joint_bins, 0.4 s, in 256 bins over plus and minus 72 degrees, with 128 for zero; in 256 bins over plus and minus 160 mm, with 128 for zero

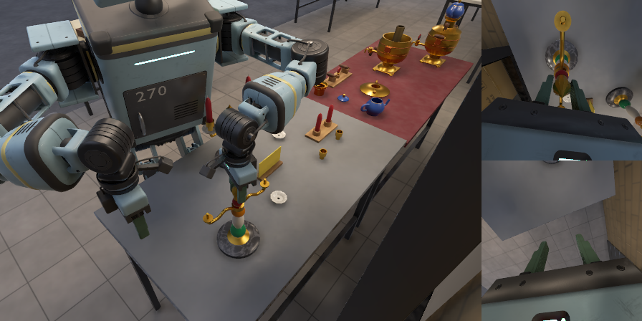R joints 103 43 -75 100 -93 102 -42, 498 -222 1042, 1 -1 -100, 99 14 1, 54. L joints 111 16 -98 90 93 -84 160, 484 30 975, -1 0 -100, -100 7 1, 33. Torso joints 467. Base. Camera 932 -219 1565, -64 37 -68, 50 87 0

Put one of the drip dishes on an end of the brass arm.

128 128 128 128 128 128 128 126 127 128 129 128 127 127 53 44 128 128 128 128
